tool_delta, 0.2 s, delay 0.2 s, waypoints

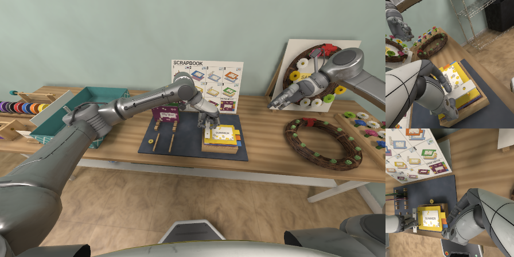R 328 333 430, -83 35 -43, 5 82 57, 4, tips 16 36 134, 17 66 135, 7 47 80, -11 44 71. L 70 457 411, -1 100 -8, -100 0 10, 7, tips 17 -34 122, 19 -66 124, 7 -48 68, -11 -46 60. Base. Head -3 48. Camera 568, 0 75 67, 100 0 0

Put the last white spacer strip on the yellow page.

R500499501499500500501t500500500i501500500m500500500r500500499 L500500504501499499493t501491497i501506498m500500500r500500500 B500500500 E501499
